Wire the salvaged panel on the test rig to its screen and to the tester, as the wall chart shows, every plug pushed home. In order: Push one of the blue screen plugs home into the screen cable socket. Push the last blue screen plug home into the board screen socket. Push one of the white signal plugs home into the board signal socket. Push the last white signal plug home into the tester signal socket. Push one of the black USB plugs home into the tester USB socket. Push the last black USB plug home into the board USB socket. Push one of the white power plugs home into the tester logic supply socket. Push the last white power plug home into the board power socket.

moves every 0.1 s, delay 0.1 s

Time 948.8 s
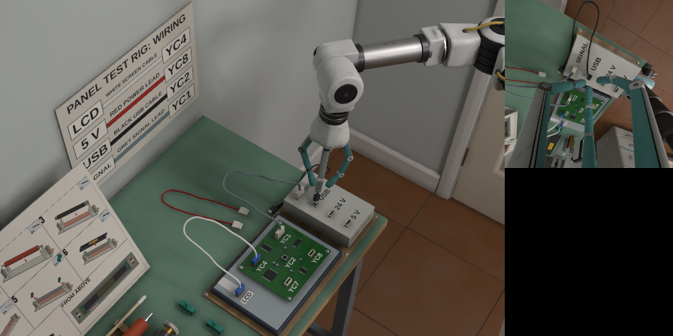C551 R534831502489598485573498432016t500487700i521512700m495503700e630761535

R509495517482506511500
R507496515484505510500
R506496512488504509500
R504497507492503506500
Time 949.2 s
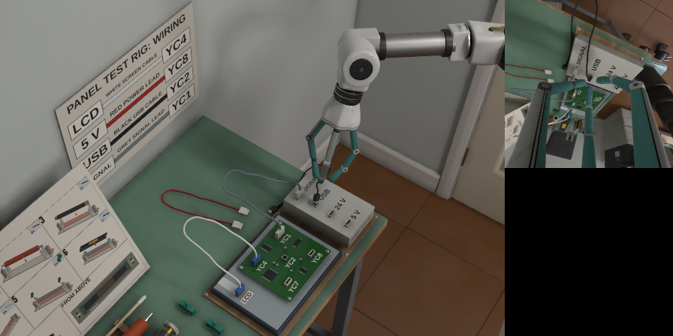C551 R536829507476592468569493428016t500487700i521512700m495503700e642763535

hold
hold
R500499498
hold
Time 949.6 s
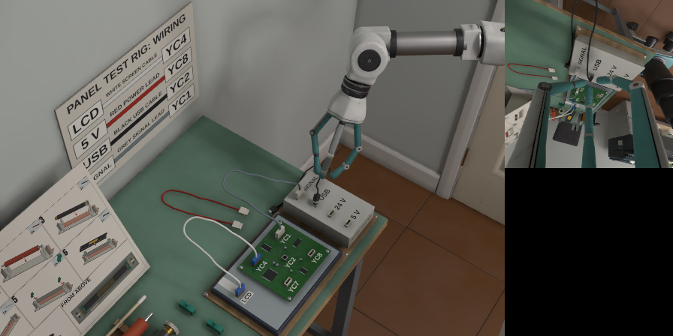C551 R536829508472589464568492427016t500487700i521512700m495503700e645764535

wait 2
Rt500497500i493496500m491505500
Rt500495500i495497500m489506500
Rm491505500
hold
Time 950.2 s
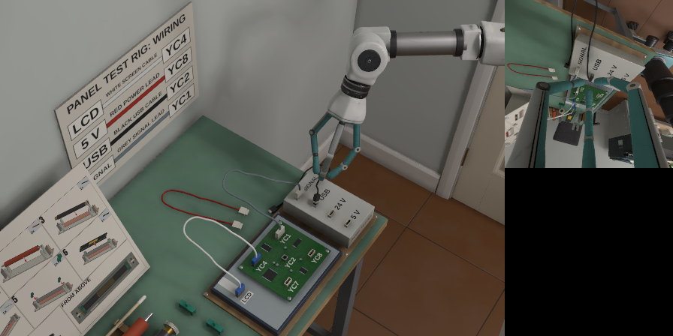C551 R536829508472589464568492427023t500482700i516509700m485509700e645764535

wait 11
R500501497500501500500
R499504495500502500500
R498509492500504499500
R497512489500505499500
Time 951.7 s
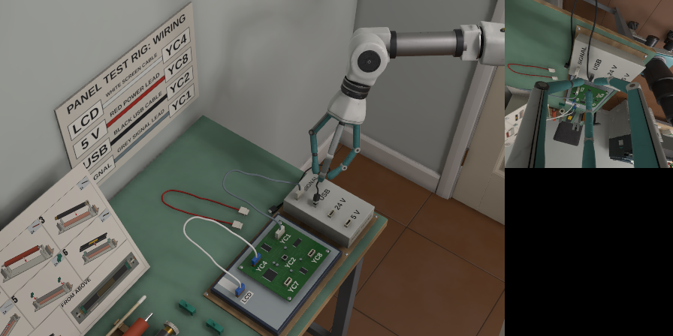C551 R536829508472589464567492426024t500482700i516509700m484509700e645764535

R497514488499506499500
R497514488499505499500
R498513490
R498511492
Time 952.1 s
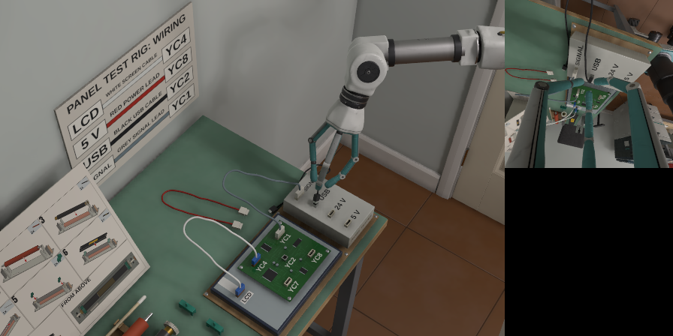C551 R534834504471589465563490423024t500482700i516509700m484509700e644765535

R498509494500501500500
R499508494
R499507495
R500506495
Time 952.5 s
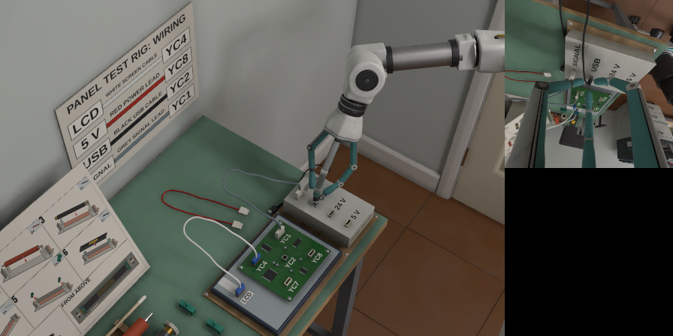C551 R534837503471589465562490422024t500482700i516509700m484509700e644767535

R500505496
R500505496
R500504497
R500503497
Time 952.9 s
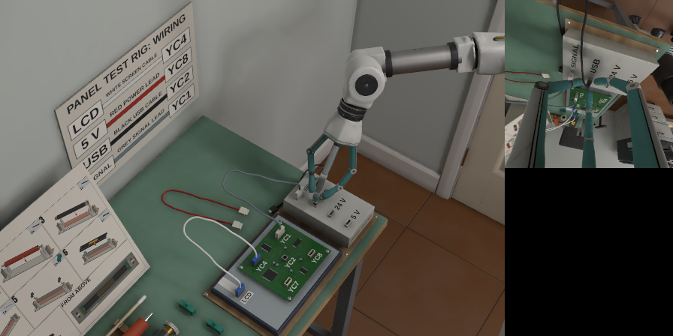C551 R534840502471589465562490422024t500482700i516509700m484509700e643767535

hold
hold
hold
hold
hold
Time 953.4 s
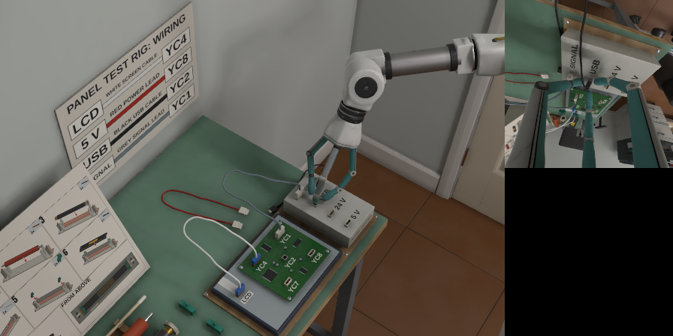C551 R534840502471589465562490422024t500482700i516509700m484509700e643767535

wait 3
R500499499499498501500
R500499499498496501500
R500499500497494502500
R500499500497494502500
hold
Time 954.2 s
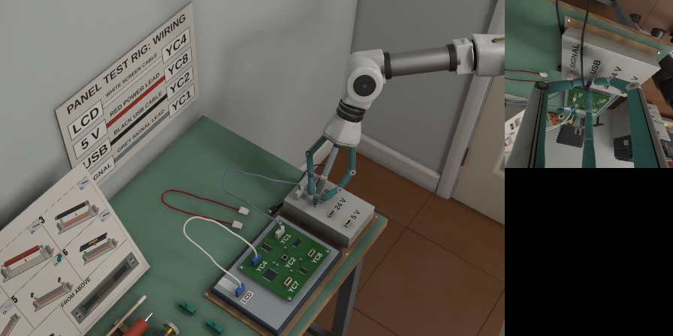C551 R533840502471588461566489426024t500482700i516509700m484509700e643768535

hold
hold
hold
Rt500504500i497498500m503498500
Rt500506500i495497500m505497500
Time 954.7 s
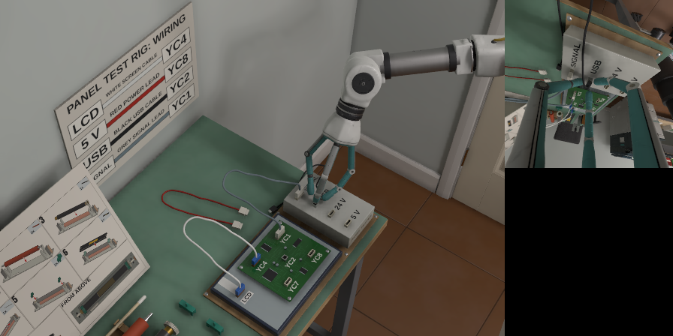C551 R533840502471587460567489427022t500483700i515509700m485509700e643769535

Rt500506500i495497500
Rt500506500i495497500m505497500
Rt500506500i495497500m505497500
Rt500503499i497498499m502499499
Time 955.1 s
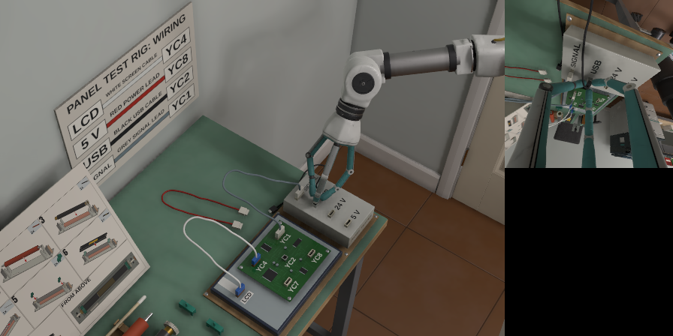C551 R533840502471587460567489427012t500489701i511507701m489506700e643769535

Rt500508497i491494496m508495497
Rt500512496i485491494m513492495
Rt500512496m513492495
hold
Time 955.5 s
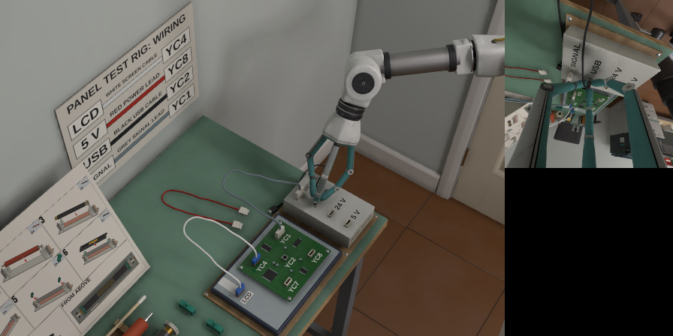C551 R533840502471587460567489427007t500491700i508507700m493506699e643769535

Rt500508497i492493496m507494497
hold
hold
hold
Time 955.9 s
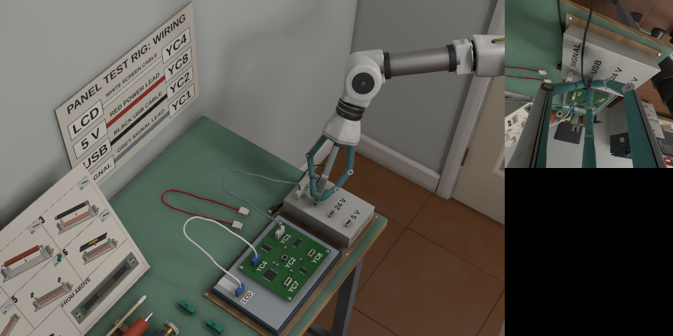C551 R533840502471587460567489427007t500491700i509507700m493506699e643769535

hold
hold
hold
hold
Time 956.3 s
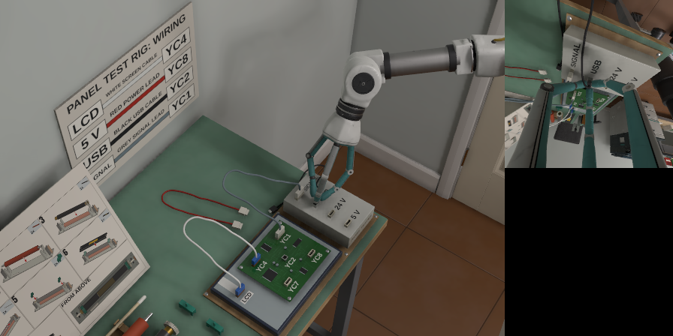C551 R533840502471587460567489427007t500491700i509507700m493506699e643769535

hold
hold
hold
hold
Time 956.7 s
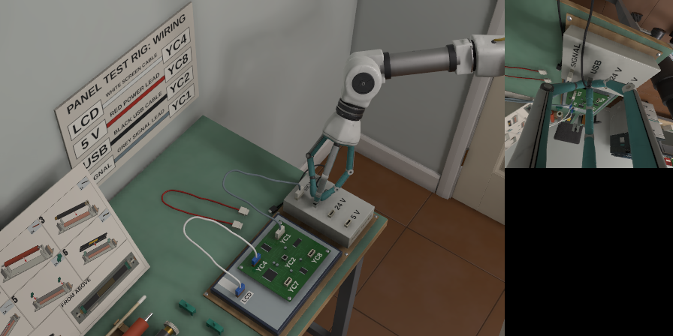C551 R533840502471587460567489427007t500491700i509507700m493506699e643769535

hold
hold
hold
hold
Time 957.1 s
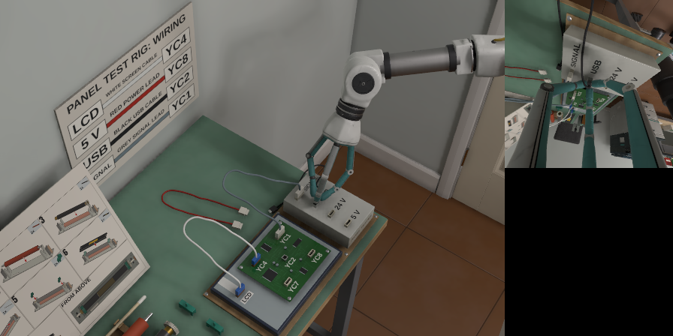C551 R533840502471587460567489427007t500491700i509507700m493506699e643769535

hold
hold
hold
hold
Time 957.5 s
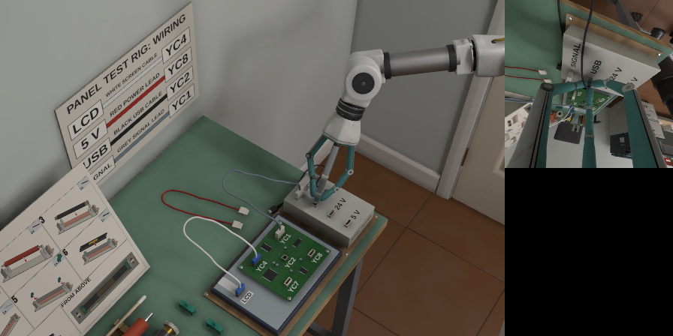C551 R533840502471587460567489427007t500491700i509507700m493506699e643769535

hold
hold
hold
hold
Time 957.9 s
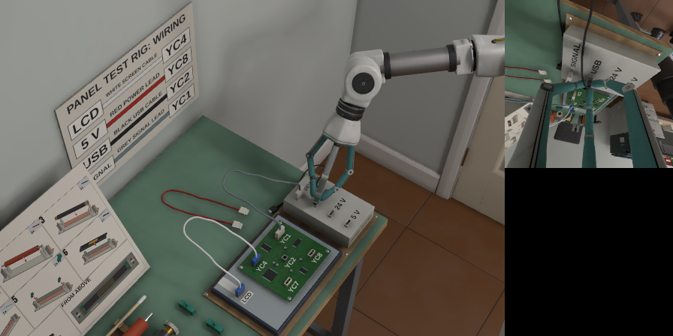C551 R533840502471587460567489427007t500491700i509507700m493506699e643769535

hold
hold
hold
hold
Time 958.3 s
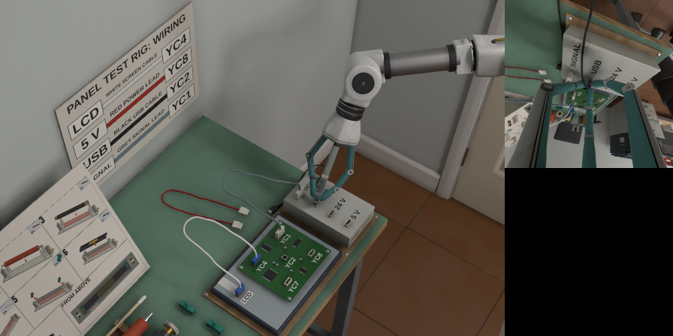C551 R533840502471587460567489427007t500491700i509507700m493506699e643769535

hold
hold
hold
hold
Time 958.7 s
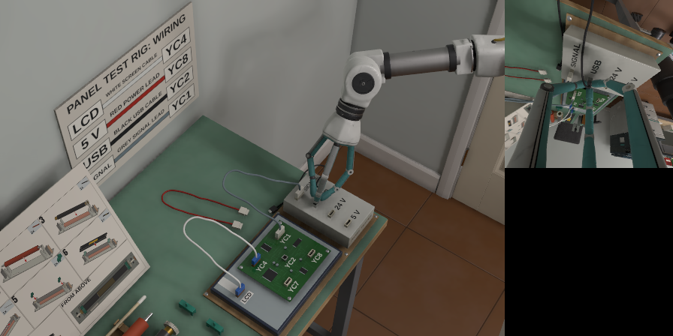C551 R533840502471587460567489427007t500491700i509507700m493506699e643769535

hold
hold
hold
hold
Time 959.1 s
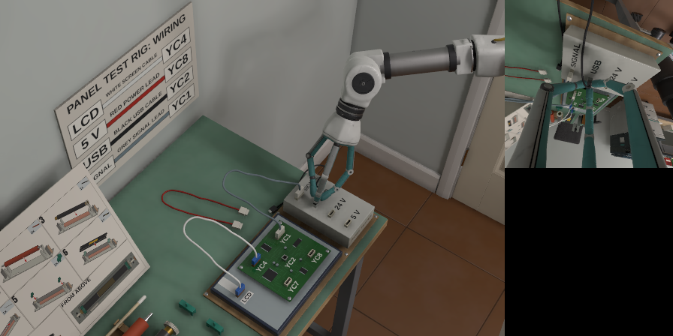C551 R533840502471587460567489427007t500491700i509507700m493506699e643769535

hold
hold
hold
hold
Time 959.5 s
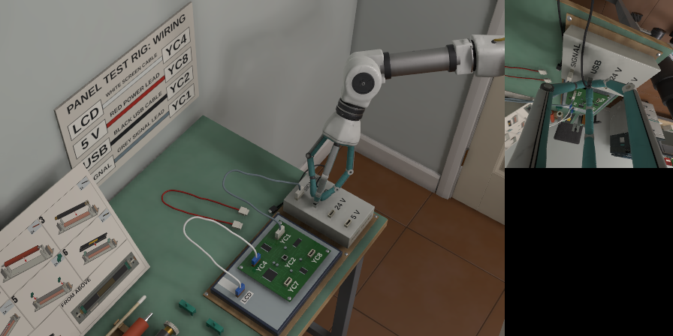C551 R533840502471587460567489427007t500491700i509507700m493506699e643769535

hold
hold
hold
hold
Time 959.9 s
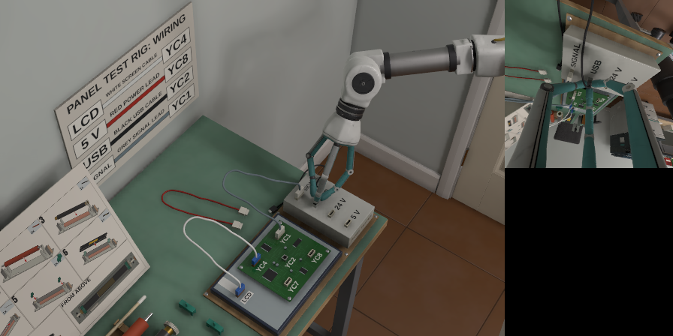C551 R533840502471587460567489427007t500491700i509507700m493505699e643769535

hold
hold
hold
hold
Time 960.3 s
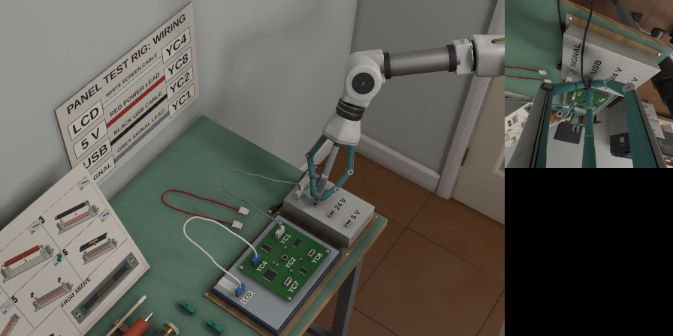C551 R533840502471587460567489427007t500491700i509507700m493505699e643769535

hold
Rm507496497
hold
hold
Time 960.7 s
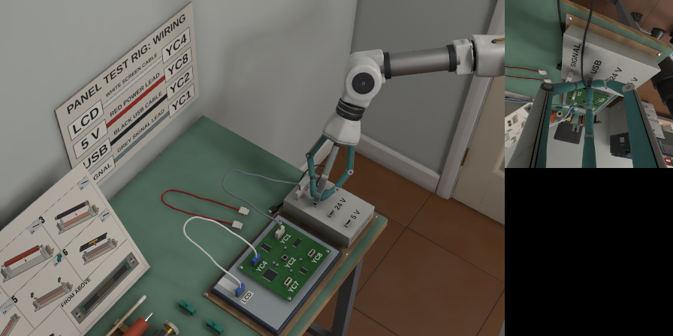C551 R533840502471587460567489427007t500491700i509507700m493506699e643769535

hold
hold
hold
hold
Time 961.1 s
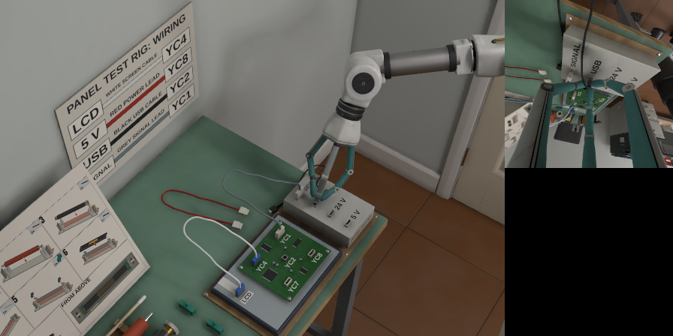C551 R533840502471587460567489427007t500491700i509507700m493506699e643769535

hold
hold
R500499497502501498500
R499498496505503495500
R497497494508506491500e482491502
